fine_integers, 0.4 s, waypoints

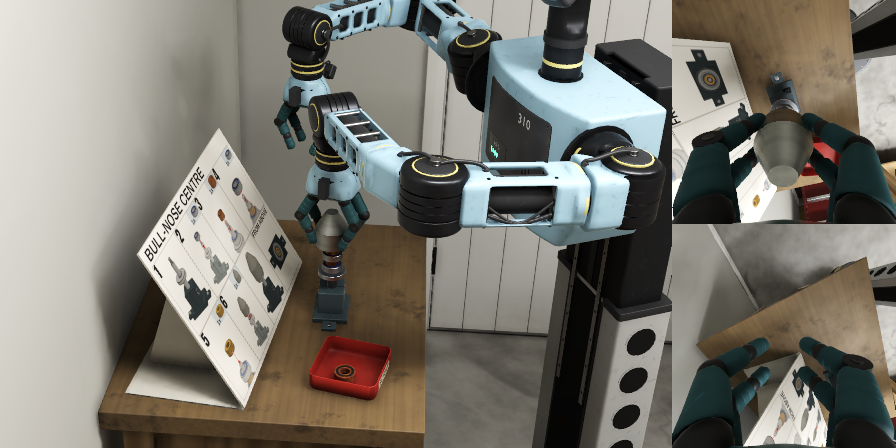R 341 -376 201, 0 0 -100, -66 75 0, 31, tips 18 -23 131, 19 24 131, -19 24 131, -19 -24 131. L 380 -118 156, 0 0 -100, -75 66 0, 35, tips 20 25 130, 19 -26 131, -19 -27 131, -19 26 131. Base. Camera 895 1344 1108, -29 -81 -52, -95 33 2
34137,-37552,20060,11006,-29416,-38,3086,1839,-2326,13084,1857,2380,13102,-1857,2387,13123,-1857,-2365,13123,37966,-11792,15618,12900,-28645,-56,3460,1958,2476,12970,1857,-2604,13088,-1857,-2652,13072,-1857,2551,13063,0,0,0

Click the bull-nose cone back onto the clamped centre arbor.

34113,-37515,20078,11008,-29414,-27,3091,1846,-2358,13111,1857,2368,13110,-1857,2379,13129,-1857,-2356,13128,37905,-11801,12763,12902,-28645,-41,1992,1818,-530,11497,1857,1969,10249,-1857,2007,10233,-1857,-1999,10232,-15,5,0
